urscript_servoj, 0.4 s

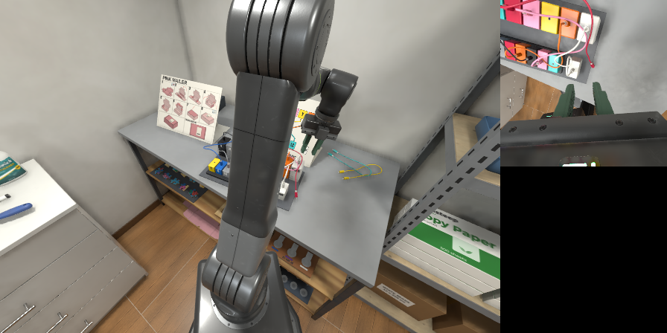R joints 34 25 82 9 78 -22, 412 -278 236, 2 17 -99, -25 -95 -17, 28. Torso joints 427. Base. Head -7 44. Camera -89 -11 672, 71 -8 -70, -12 -99 0
servoj([0.5986, 0.4380, 1.4264, 0.1549, 1.3602, -0.3859])
rq_move(190)
set_torso([0.427])
set_base([0.000, 0.000, 0.0000])
set_head([-0.1196, 0.7738])

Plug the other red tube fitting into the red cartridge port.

servoj([0.6932, 0.6482, 1.4757, 0.2470, 1.2557, -1.0619])
set_base([0.000, 0.000, -0.0001])
